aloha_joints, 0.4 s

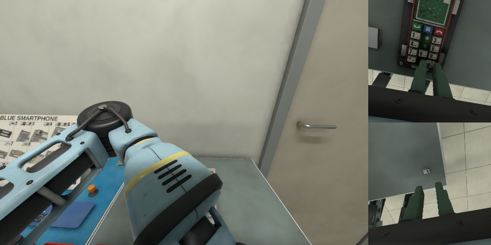R joints 146 58 -101 133 104 -88 55, 383 -231 90, 0 0 -100, 33 -94 0, 22. L joints 140 9 -99 131 -85 79 -41, 302 7 43, 10 3 -99, 33 -95 0, 13. Torso joints 302. Base. Head 22 22. Camera 232 35 438, 86 35 -38, 37 -93 0
[2.448, 0.155, -1.720, 2.279, -1.486, 1.387, -0.711, 0.11, 2.542, 1.009, -1.766, 2.325, 1.808, -1.529, 0.952, 0.20, 0.302, 0.000, 0.000, 0.000, 0.383, 0.385]

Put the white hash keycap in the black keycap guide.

[2.446, 0.151, -1.722, 2.274, -1.489, 1.387, -0.712, 0.09, 2.542, 1.009, -1.766, 2.325, 1.808, -1.529, 0.952, 0.20, 0.302, 0.000, 0.000, 0.000, 0.383, 0.385]
